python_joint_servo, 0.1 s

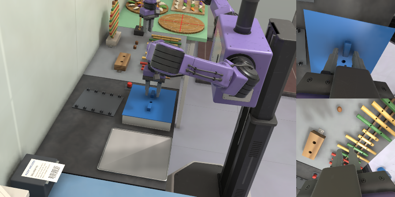R joints 153 82 31 107 61 112 -145, 440 -441 162, 0 0 -100, -77 -64 0, 18. L joints 112 22 64 118 -56 -78 17, 370 24 75, 0 0 -100, -100 7 0, 38. Torso joints 685. Base. Camera 353 1285 926, 2 -82 -57, -99 -9 9
right.servo_j([2.669, 1.436, 0.543, 1.866, 1.066, 1.953, -2.538])
right.gripper.move(0.018)
left.servo_j([1.963, 0.385, 1.117, 2.056, -0.986, -1.358, 0.289])
left.gripper.move(0.038)
torso.move(0.685)
base.move(0.000, 0.000, 0.000)

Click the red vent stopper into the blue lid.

right.servo_j([2.667, 1.435, 0.543, 1.863, 1.068, 1.951, -2.539])
left.servo_j([1.997, 0.342, 1.156, 1.976, -0.882, -1.407, 0.256])
